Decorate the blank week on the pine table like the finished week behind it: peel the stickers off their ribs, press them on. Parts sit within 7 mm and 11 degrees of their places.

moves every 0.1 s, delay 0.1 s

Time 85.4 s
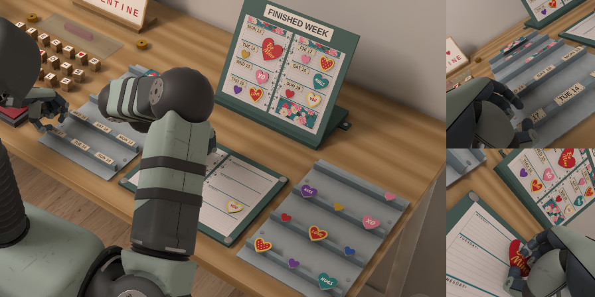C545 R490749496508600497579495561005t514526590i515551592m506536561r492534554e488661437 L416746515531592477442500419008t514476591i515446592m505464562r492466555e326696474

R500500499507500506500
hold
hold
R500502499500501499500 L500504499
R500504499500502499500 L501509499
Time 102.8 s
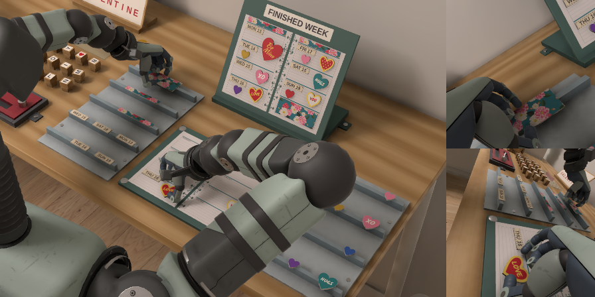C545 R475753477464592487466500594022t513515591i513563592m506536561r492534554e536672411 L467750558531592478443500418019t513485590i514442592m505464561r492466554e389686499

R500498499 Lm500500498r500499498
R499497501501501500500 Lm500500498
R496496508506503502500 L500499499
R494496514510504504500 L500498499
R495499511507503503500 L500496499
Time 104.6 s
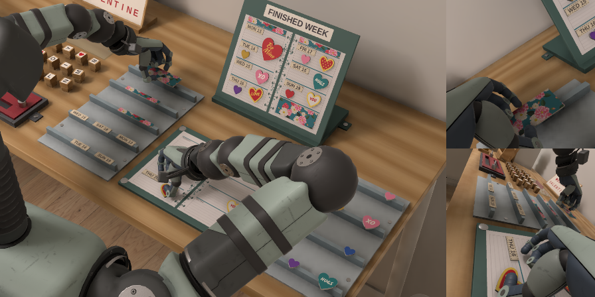C545 R473753482461592497470490595021t514516590i513563592m506536562r492534555e537675411 L467747558531592478443500418019t513484591i514441592m505464557r492465551e389684499

R501493499 L503496487
R505488497 L506495476e492495499
R512486495500501500500 L509495467
R524487491499502500500 L511497460
R535489488499503500500 L513498456500501500500
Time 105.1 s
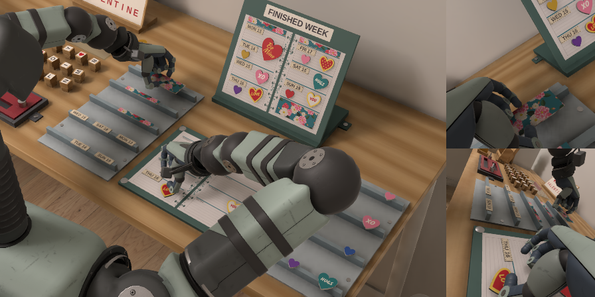C545 R476749481461592498471490595021t513516590i513563592m506536562r492534555e538673408 L470745549531592478443500418019t513484591i514441592m505464557r492465551e386681498

R544493487499503500500 L513498455
R548496486499503499500 L513499455
R548498485498503499500 L513500455
R548499485498503499500e510510471 L513499455
R548500485498503500500 L512499455
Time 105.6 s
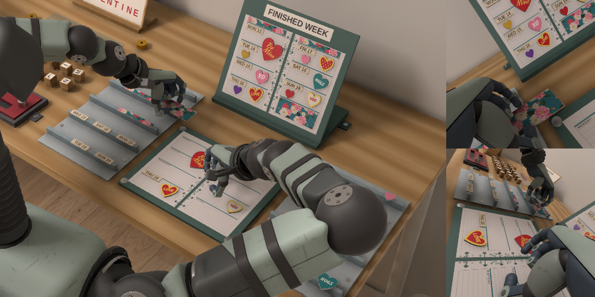C545 R498746475461592498476492597021t513516590i513563592m506536562r492534555e544673391 L477745526531592478442500418019t513484591i514441592m505464557r492465551e385675496

R548500485498503500500 L512499456
R548499485498503499500 L513499456e516495496
R548499486499503499500 L513499456
R548499486499503499500 L512500455
R548500486498504499500 L512499456
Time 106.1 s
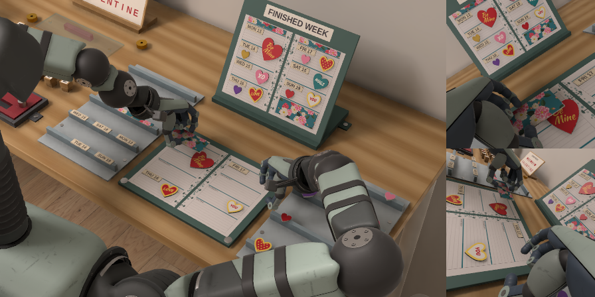C545 R524746467461592497481495598021t513516590i513563592m506536562r492534555e547678378 L485745502531592478442500418019t513484591i514441592m505464557r492465551e392671493

R547499485498504499500 L512499456
R547499485498503500500 L512499455
R547499486498503500500 L512500456501501500500
R546500486498503499500 L512501457
R543500487499503499500 L511504459
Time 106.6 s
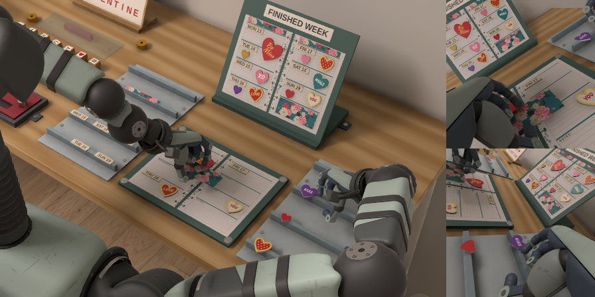C545 R551746460461592497487498599021t513516590i513563592m506536562r492534555e547679375 L492745479531593478442500419019t513484591i514441592m505464557r492465551e406666487

R538500488499503499500 L510506463e530501485
R528500491 L507508473
R517500495499501500500 L503509483
R507499498 L500506492
L499502497
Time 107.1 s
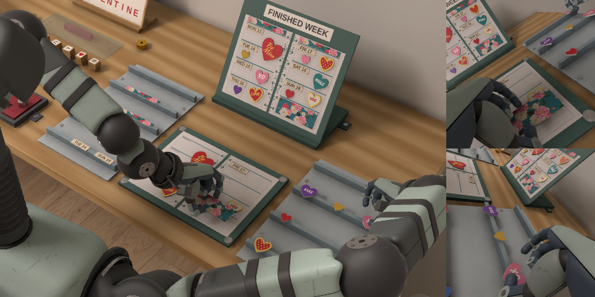C545 R569747454462592497491500600021t513516590i513563592m506536562r492534555e548680378 L497748462531593478442500419019t513484591i514441592m505464557r492465551e420665479

hold
hold
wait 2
R498499500
L498499501
hold
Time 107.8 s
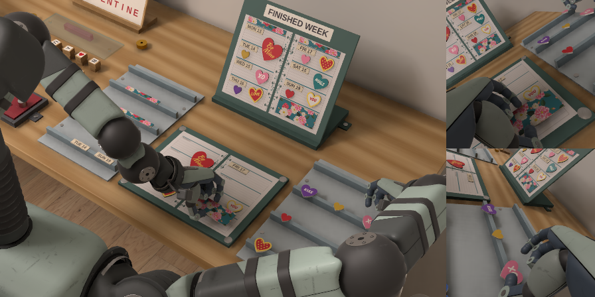C545 R569746454462592496491500600021t513516590i513563592m506536562r492534555e548680379 L497749462531593478441500419019t513484591i514441592m505464557r492465551e420666479

hold
R498499499
hold
R498502499 L499502499
R498506500500500499500 L499506500
R498508500 L499508500
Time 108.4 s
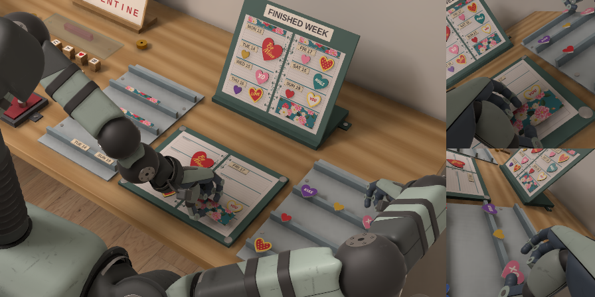C545 R569747454462592496492500600021t513516590i513563592m506536562r492534555e548680378 L497750462531593478441500419019t513484591i514441592m505464557r492465551e420666479

R498507500 L498507500499500500500
R498505499 L498505499
R498502499 L498503499
R499500499 L499501499
hold
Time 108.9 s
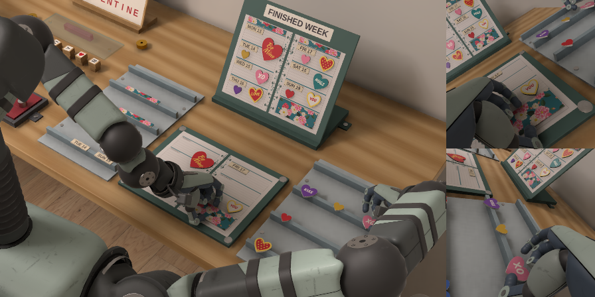C545 R569751454462593496491500600021t513516590i513563592m506536562r492534555e548682379 L497753462530592477442499419019t513484591i514441592m505464557r492465551e421668480

R499499500
Rt500502500i500498500
Rt501505500i501495500 Lt500499500i500501500
Ri501495500 Lt500501500i500499500
Rt500499500i501495500
Ri500495500 Lt500502500i500499500
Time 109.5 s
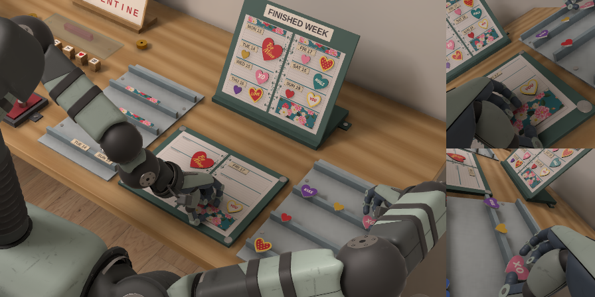C545 R569751454462593496492500600017t514518591i514558592m506536562r492534555e548682379 L497753462530593477441499419019t513484591i514441592m505464557r492465551e421668480

Ri500495500 Lt500503500i500495500m500500502r500500502
Ri500495500 Lt500501500m500500503r500501503
Rt500502500i500498499 Lt500499499m500500504r500501503
Rt500503499m500500498r500500498
Rm500500497 Li499500500r500500501
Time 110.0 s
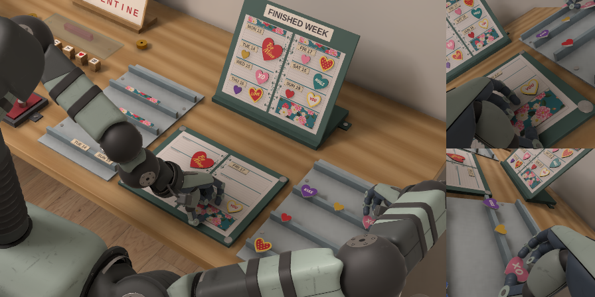C545 R569750455462593496491500600016t513517591i514555592m506536562r492534555e548682379 L497753462530592477442499419023t513486591i514436592m505464561r492466554e421668480

Rr500500497 Lm500500501
Rm500500498 L499498500
Rm500500498r500501498 L500497501501500499500
L507496508505498496500
R499498499 L514496514508496494500
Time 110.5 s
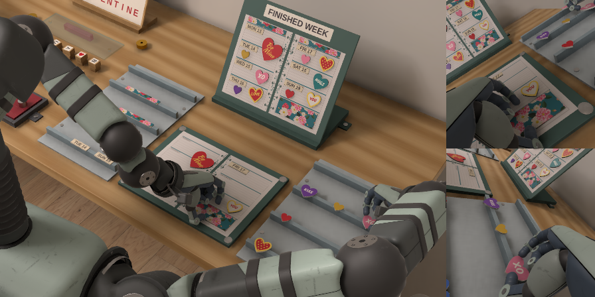C545 R569750454462593496491500600016t513518591i514556592m506536558r492534551e548682379 L497752463532592479442501419022t513485590i513436592m505464562r492466555e421668480

R499496499 L511498511506497495500
R498493500 L503501503503499498500
R498491500 L498501500
R498491500 L497501499
R499494499
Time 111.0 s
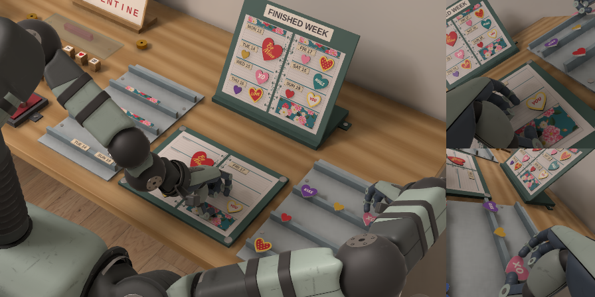C545 R569748455462593496492500600016t513518591i514556592m506536558r492535551e548681378 L501752467537592487445510417022t513485590i513436592m505464562r492466555e425668478

L499501499
hold
L499501499t500501501
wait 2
R492498502 L499497499
R485497505 L498493500t500500501i501502500
R473496508 L494489502t500496500i501505500
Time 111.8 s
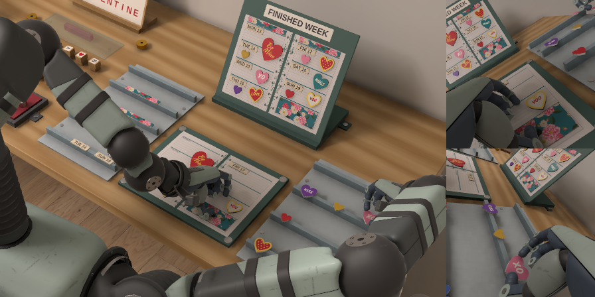C545 R568747455462593496491500600016t513518591i514556592m506536558r492535551e548680378 L501752466537592486445510417022t514485590i513436592m505464562r492466555e425668478

R462496512e500501493 L488486505i501505500
R454497515e500501495 L479486509499500500500t500496500i500505500
R450498517 L472489514498500501500t500497500i500505500
R449498518 L466493517498501501500
R449499517 L463496518499501501500t501497500e459500520
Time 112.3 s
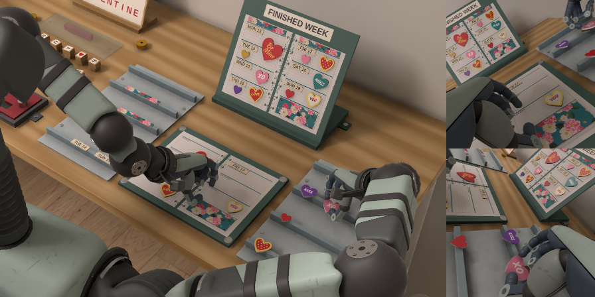C545 R548746462462593496492500600016t513518591i514556592m506536558r492535551e547679375 L493746470536592485445508417014t514481591i514443592m505464562r492466555e415664481

R449500517 L462499519499501501500t501497500
R449499517 L462500519498501501500t501497500
R449499517 L462500518498500502500t500500499i501502499
R448499518 L461500518498500502500t500500499i501503499m500500498r500500498
R449500517 L461500519i500501500m500499500r500500501
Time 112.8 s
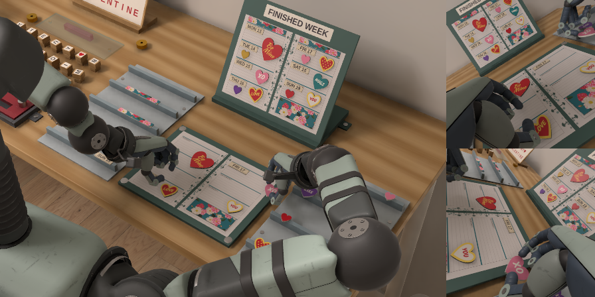C545 R522746471462593496492501600016t513518591i514556592m506536558r492535551e546675382 L474745480534592482443505418009t515477591i515445592m505464562r492466555e391665490

R449500517e492493531 L461500519499501501500t500498500i500501500m500500499r500500499e445517506
R449500518e490493534 L462500519498501501500t500499501i499498501m500500501r500500501
R449500518e487493536 L463500518498501502500
R453502516 L465500517i500499500
R458505513 L469500515499501501500
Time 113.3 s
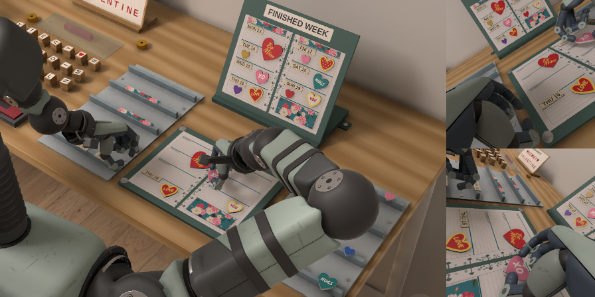C545 R495746481462593496492501600016t513518591i514556592m506536558r492535551e540671399 L453746490532592479442502418009t514476591i514446592m505464562r492466555e362672491

R470507510 L477500510
R481508506 L486500506499500501500
R492505502 L494500502
hold
L500499499
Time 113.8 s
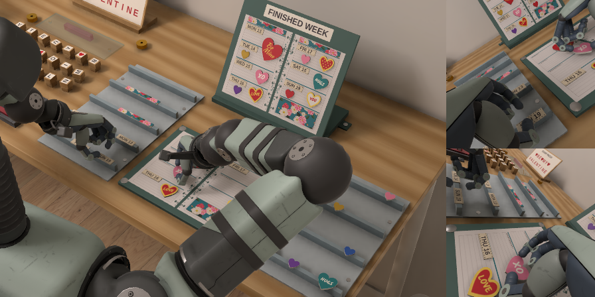C545 R480749486462593496492501600016t513518591i514556592m506536558r492535551e535670411 L443746495531592477442500419008t514476591i515446592m505464562r492466555e348678487

R500500499
L500500499
R500504499 L500504499
R501507499 L501508499
R501507499 L501508499
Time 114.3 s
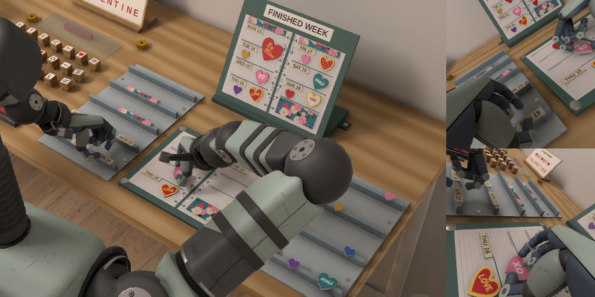C545 R480751486462592496492500600016t513518591i514556592m506536558r492535551e535670411 L443747495531592477442499419008t514476591i515446592m505464562r492466555e348679488

R501505500 L501506499
R500503499 L500504499
R500502499500501500500
L499500499500500499500
hold
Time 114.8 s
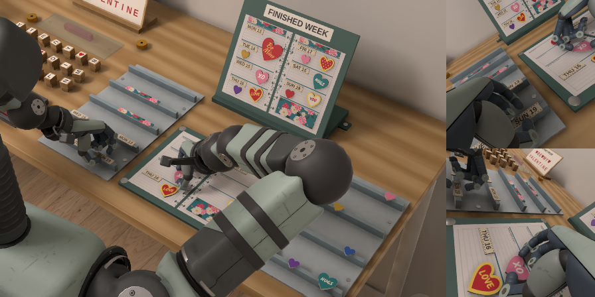C545 R481753486462592497492500600016t513518591i514556592m506536558r492535551e535672412 L443750495531592477442500419008t514476591i515446592m505464562r492466555e349680489

hold
Ri501498499 Lt500498500i500502500
Rt500501500i500499500 Lt500495500i500505500
Rt500499500i500501500
Li501505500
Rt500498500i500501500 Lt500503500i501505500
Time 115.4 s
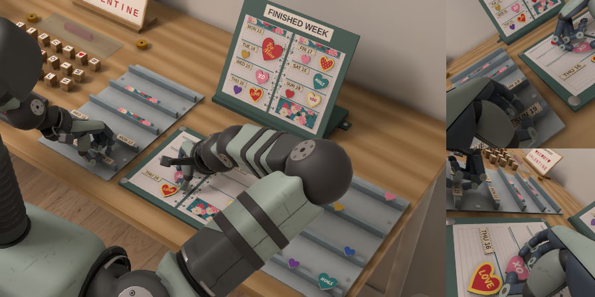C545 R481753486462592497493501600016t513518591i514556592m506536558r492535551e535672412 L443750495531592477442500419003t514473591i515449592m505464562r492466555e348681488

Rt500497500i499505500m500500502r500499502 Li501505500
Rt500499500m500500503r500499503 Lt500500499i500502499
Rm500500504r500499503 Li500501498m500500498r500500498
Rt500502500i500501499r500500502 L500500498t500498499m500500497
Lt500497499i500503499r500500497
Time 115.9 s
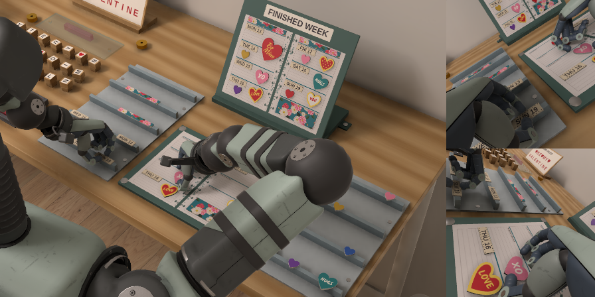C545 R481753486462592497492501600021t513516591i514561592m506536560r492534554e535672412 L443750495531592477442500419003t514474590i515452592m505464562r492466555e348680488

Rr500500501 Lm500500498
Lm500500498r500499498
hold
R500498499
R499496500501500500500
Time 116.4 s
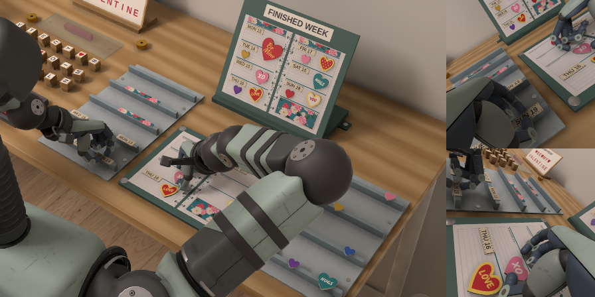C545 R481753486462592497493501600019t513517591i514561591m506536562r492534555e535672412 L443750495531592477442500419003t514474591i515452592m506463558r492465551e348680489

R499495508506502500500 L500499499
R498496515511504501500 L500498499
R499499511508503501500 L500496499
R500502503 L500493499
R500502499501500500500 L500491499
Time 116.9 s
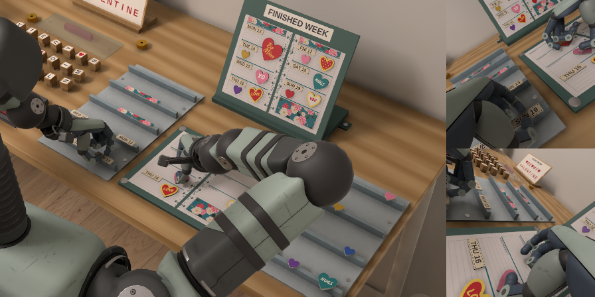C545 R480752491461592507496490599019t513517591i514561591m506536562r492534555e535673413 L443749495531592477442500419003t514474591i515452592m506463558r492465551e348680488

L500492499
R500500498 L500495499
R500501499
R500501499
hold
hold
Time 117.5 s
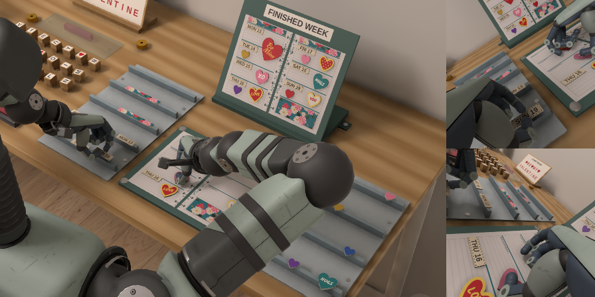C545 R480753490461592508496490599019t514517590i514561591m506536562r492534555e536674413 L443746495531592477442500419003t514474591i515452592m506463558r492465551e348679488

R500501499
hold
hold
L501499499
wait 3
R500497499 L499497499
R501493498t500497501i500502500 L500494499
R504488494i500503500 L504495498
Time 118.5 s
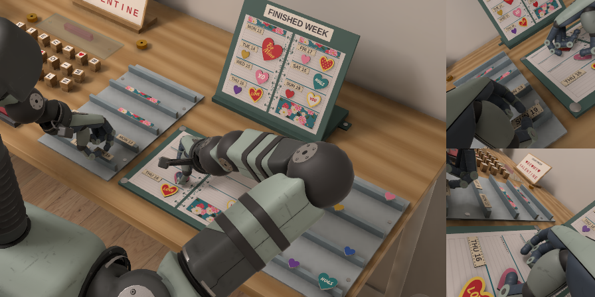C545 R480752490461592508496490599019t514517590i514561591m506536562r492534555e536674413 L443746495531592477442500419003t514474591i515452592m506463558r492465551e348678487

R510486488t500498500 L509498496
R519487479499500500500 L516499493
R527489471 L523499490
R533493465498500500500e519506453 L529499488
R537496461 L531499488
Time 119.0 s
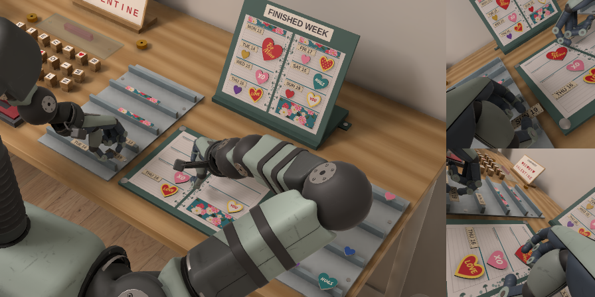C545 R489746481461592507496491600023t514515591i514564591m506536562r492534555e540671401 L451745492531592477442500419003t514474591i515452592m506463558r492465551e356674490

R537498460498499500500 L531499488e541491506
R536499461498499499500 L531499488e541493504
R536500461498499499500 L531499488e542493501
R536500461498499500500 L531499488e540493499
R536499461498500500500 L531499488e539495497
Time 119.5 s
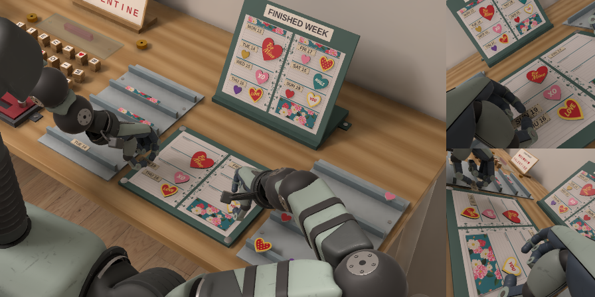C545 R509746460462592504495494600023t514515591i514564591m506536562r492534555e547680372 L468745486531592477442499419003t514474591i515452592m506463558r492465551e378668492

R536499461498500499500e499545457 L530500489e537497496
R536500461497499499500e496551465 L530499489501499499500e536498494
R536500461e493546473 L530499489e535499493
R536499460497500500500e492535479 L530500488
R536498461e492524484 L530501489
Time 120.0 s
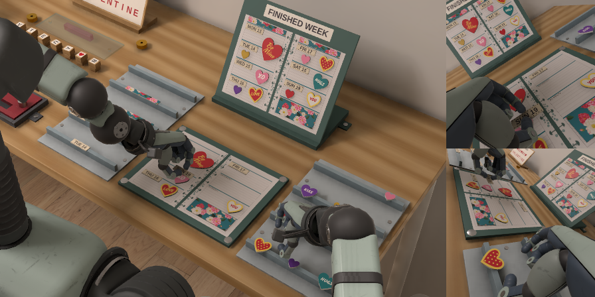C545 R529746440461592501494496600023t514515591i514564591m506536562r492534555e546704350 L485745481531592478442500418003t514474591i515452592m506463558r492465551e398666489

R534499463497500499500e493512488 L528504489
R530500468e495504491 L525506490
R522500476498499499500e497499495 L517509493
R513500485e499496497 L510510496
R505499493 L504507499500500500500
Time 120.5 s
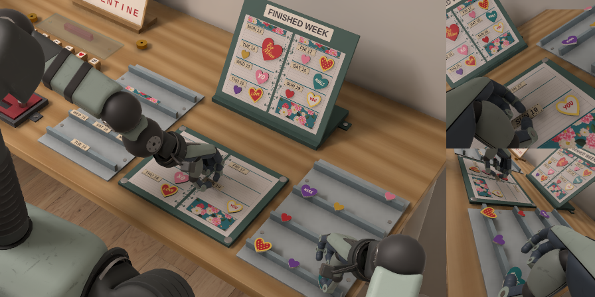C545 R544746423462592498493499600023t514515591i514564591m506536562r492534555e542712343 L498748476531592478442500418003t514474591i515452592m506463558r492465551e413668485

R501499498
hold
hold
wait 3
L498498500
hold
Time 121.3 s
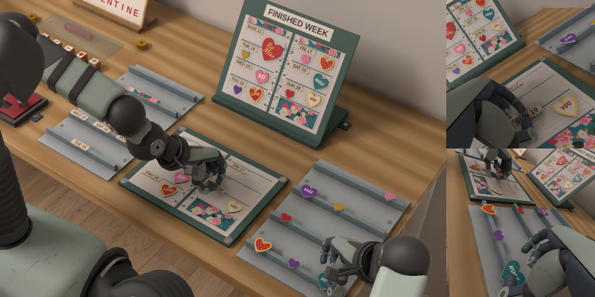C545 R545746422462592497493500600023t514515591i514564591m506536562r492534555e542711342 L499750476531592478442500418003t514474591i515452592m506463558r492465551e415670485

L498499499
hold
hold
R499504499 L499504500
R499509500 L499508500
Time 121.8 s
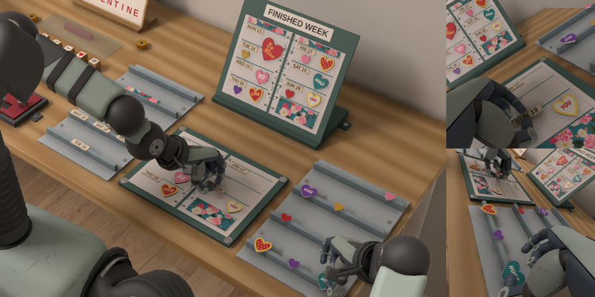C545 R545746422462593497493500600023t514515591i514564591m506536562r492534555e542711342 L499750476531592478442500418003t514474591i515452592m506463558r492465551e414669485

R499509500500499500500 L499508500
R499506500 L499505500
R498503499 L498503500
R498501499
hold
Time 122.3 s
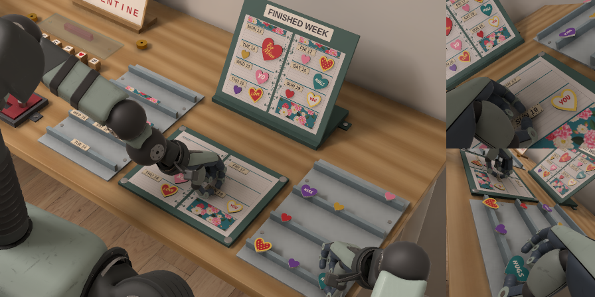C545 R545750422462592497492500600023t514515591i514564591m506536562r492534555e542712342 L499753476531592478442500418003t514474591i515452592m506463558r492465551e415671486

R499500500t500501500i500498500 Lt500498499
Rt500505500i500495500 Lt500499500i500501500
L499500499t500501500i500499500
Rt499500500i501495500
Rt500498499i501495500 Lt500502500i500498500
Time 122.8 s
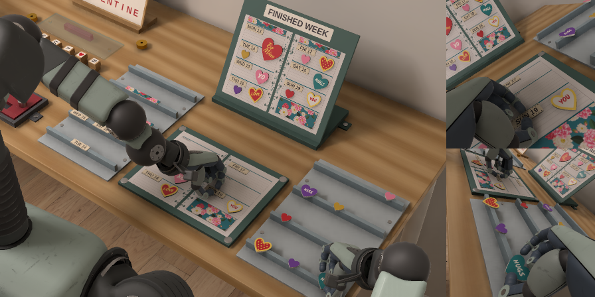C545 R545751422462592497492500600019t514517591i514560591m506536562r492534555e542712342 L499753476531592478442500418003t514474591i515452592m506463558r492465551e415671486

Ri501495500 Lt500503500i499495500m500500502r500501502
Rt500499500i500498500 L499499500t500501500m500500503r500501503
Rt500503500i500499499r500500499 Lt500499500m500500504r500501503
Rm500500498r500500498 Li500499499r500500502
Rt500503500i500498500m500500497
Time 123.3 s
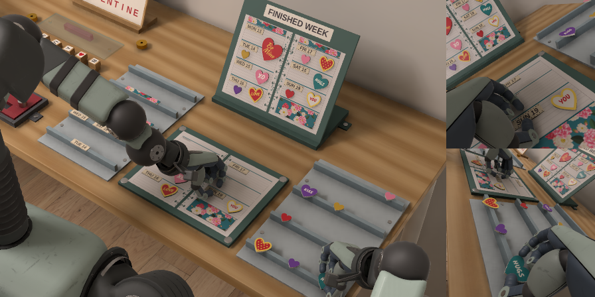C545 R545750422462593497492500600018t513516590i515556591m506536562r492534555e542712342 L499753476531592478442500418007t514475591i515447592m506464561r492466554e415671486

Ri500497499r500500498 Lr500500501
Ri500497499m500500498r500500498
Rm500500498
L499498500
L500496501
R499499500 L504496504504497497500
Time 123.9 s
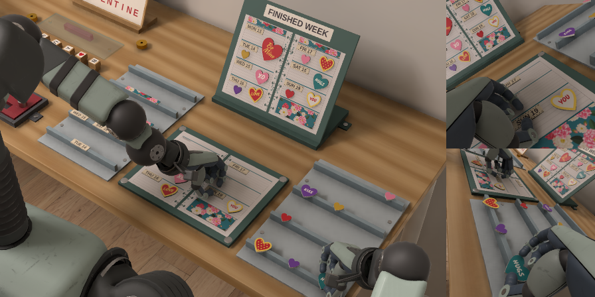C545 R545750422462592497492500600017t513517591i514557591m506536558r492534552e542712342 L499753476531592478442500418007t514475591i515447591m506464562r492466555e415671486

R499498500 L508497506508495494500
R499496500 L506500504507497495500
R498493500 L502501501
R498491500 L498502500
R498492499
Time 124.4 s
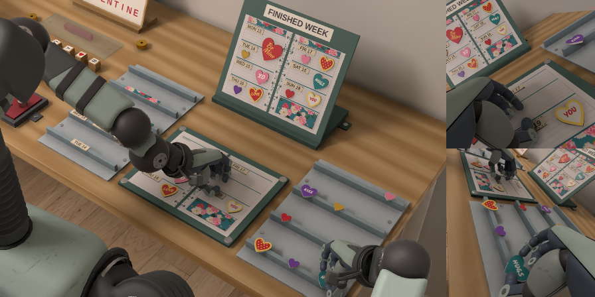C545 R545749422462592497492500600017t514517591i514557591m506536557r492534552e542712342 L502752478537592487446510416007t514475591i515447591m506464562r492466555e419671484

R499495499 L498501499
hold
hold
L499501500
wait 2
R497498503500501500500 L499497499
R494497508 L498493500t500502501i500498500
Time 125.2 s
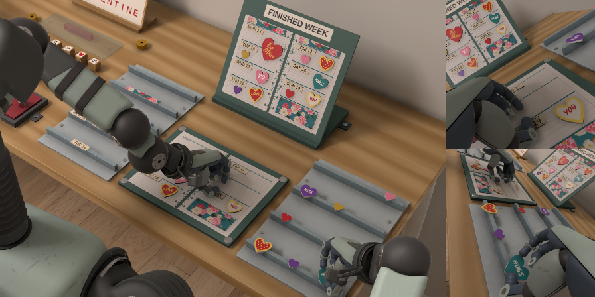C545 R545747422462593497492500600017t514517591i514557591m506536557r492534552e542711343 L501753478537592487446510416006t514474590i515447591m506464562r492466555e419672484

R489496515500502500500 L494488503
R485496522500503500500 L488485507
R482497526500504500500 L478485513499500500500
R481499528500504500500 L470488519498501501500
R480499530501504500500 L463492524
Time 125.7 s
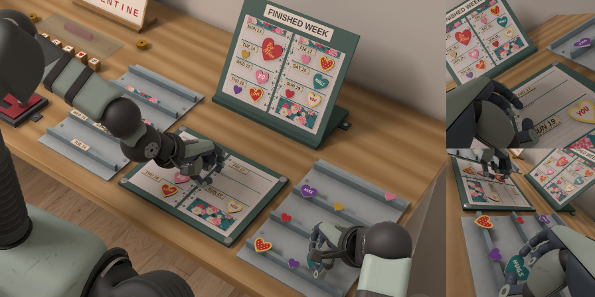C545 R540746431462592498497501600017t514517591i514557591m506536557r492534552e544708345 L497747481537592487446509416008t514476591i515445591m506464562r492466555e412668486

R480499530501504500500 L460496526499501501500e452502516
R480499529500504500500 L459498526498501501500e450507515
R480499529500504500500 L459499526498501502500e448509512
R481499530501505499500 L459500526
R481499529501505500500 L459500526498501501500
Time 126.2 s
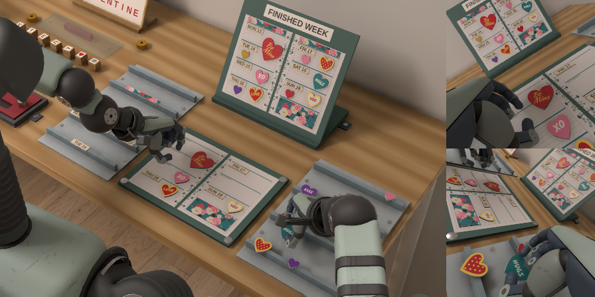C545 R530746447462592501504501600017t514517591i514557591m506536557r492534552e548699355 L476745494535592483444506417009t514476591i515445591m506464562r492466555e386669493

R481499529501504500500 L459500525498501501500
R480499529500504500500 L459499526498501502500
R480500529500504500500 L459500526
R481500529501504500500 L459500526498501501500
R482503527501504500500 L462500524
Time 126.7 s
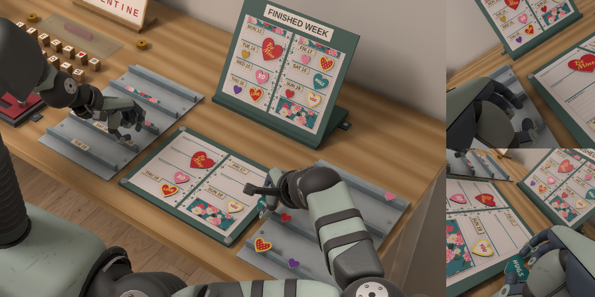C545 R520746463462592504512501599017t514517591i514557591m506536557r492534552e550689370 L455745508532592480443502418009t514476591i515445591m506464562r492466555e360675491

R484505524500504500500 L466499521499500501500
R489508518 L475499515499500501500
R493509511 L485500509
R497506504501501500500 L493500504
L498499501500500501500
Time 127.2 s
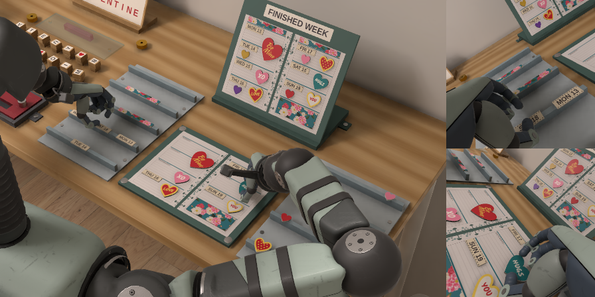C545 R512749475462592506517501599017t514517591i514557591m506536557r492534552e549684384 L439745518532592478442500418009t514476591i515445591m506464562r492466555e346680487

hold
hold
R499499499
hold
hold
L500500499
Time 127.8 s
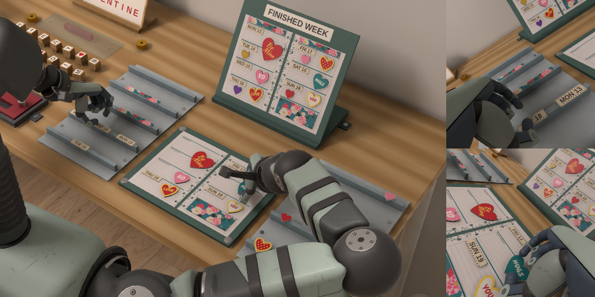C545 R512750475462592507518500598017t514517591i514557591m506536557r492534552e549685384 L439745518531592477442499418009t514476591i515445591m506464562r492466555e346680487

hold
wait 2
R500503499 L500505498e500507503
R500507500 L500509498e499507503
R500508500500501500500 L500510499
R500506499 L500507499501501499500
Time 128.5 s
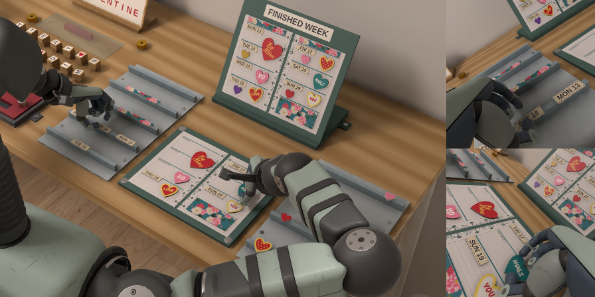C545 R512752475462592507518500598017t514517591i514557591m506536557r492534552e549685384 L439748518531592477442499418009t514476591i515445591m506464562r492466555e346682488

R500503499 L500504499
R500501499 L499501499500500500500
hold
L500500499
L500500499
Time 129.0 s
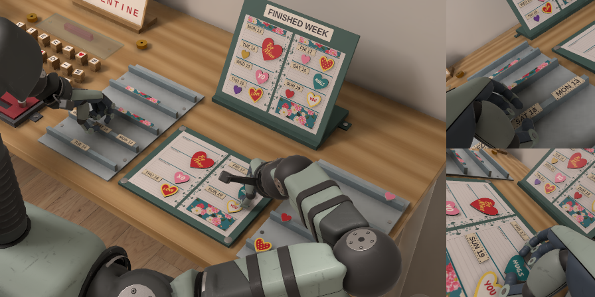C545 R513753475462592507519500598017t514517591i514557591m506536557r492534552e549686385 L439750518531592478442500419009t514476591i515445591m506464562r492466555e346682488

Rt500501499i500499500 Lt500496499i500503500
Rt501500500i500499500 Lt500495499i500505500
Rt500499500i500501500 Lt500495500
Lt500502500i500505500
Rt500498500i500502500 Li500505500
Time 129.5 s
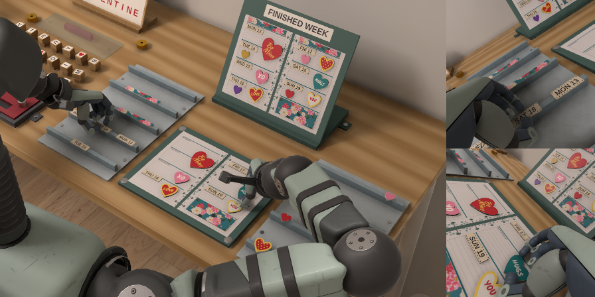C545 R512753475462592507519500598017t514517591i514557592m506536557r492534552e549686385 L439750518531592478442500419004t514473591i515449592m506464562r492466555e346683488

Rt499498500i499505500m500500502r500500502 Li500505500
Rt500499500m500500504r500500503 Li501505500
Rt500501500 Lt500499499i500501499
Rm500500503r500500502 Lt500497499i500501498m500500498r500500498
hold
